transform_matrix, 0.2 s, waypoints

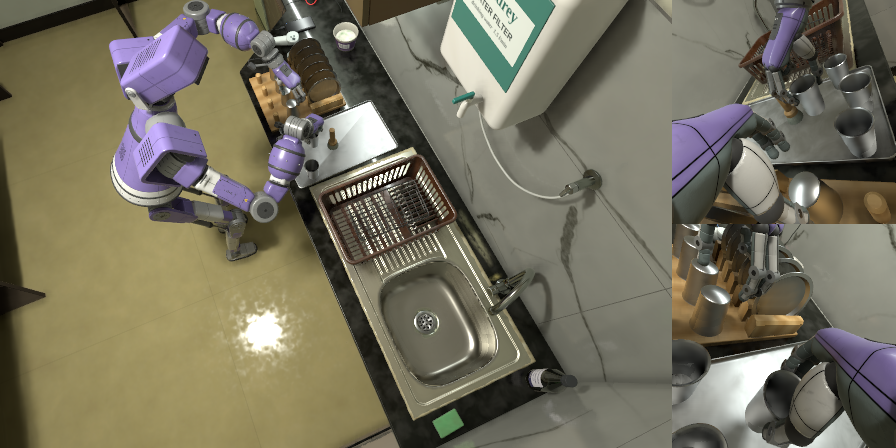R 520 -118 953, 0 0 -100, 77 64 0, 47, tips 15 14 124, 24 76 125, 6 76 125, -10 42 56. L 505 62 978, 0 -7 -100, -52 85 -6, 65, tips 15 -7 125, 24 -87 125, 6 -86 126, -10 -41 66. Base. Camera 288 -969 2293, 12 33 -94, 92 -39 -2
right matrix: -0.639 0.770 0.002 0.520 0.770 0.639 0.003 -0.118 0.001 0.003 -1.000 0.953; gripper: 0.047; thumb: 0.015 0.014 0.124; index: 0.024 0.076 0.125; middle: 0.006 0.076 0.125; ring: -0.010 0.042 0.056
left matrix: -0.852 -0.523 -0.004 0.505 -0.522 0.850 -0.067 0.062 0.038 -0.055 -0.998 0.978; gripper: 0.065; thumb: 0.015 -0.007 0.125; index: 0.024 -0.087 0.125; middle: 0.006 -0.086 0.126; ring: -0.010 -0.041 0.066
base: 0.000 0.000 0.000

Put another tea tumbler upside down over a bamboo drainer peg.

right matrix: -0.625 0.781 -0.010 0.520 0.779 0.624 0.051 -0.117 0.046 0.024 -0.999 0.989; gripper: 0.032; thumb: 0.015 0.030 0.123; index: 0.023 0.068 0.124; middle: 0.006 0.068 0.123
left matrix: -0.808 -0.587 -0.053 0.510 -0.566 0.798 -0.205 0.062 0.162 -0.136 -0.977 0.994; middle: 0.006 -0.087 0.126
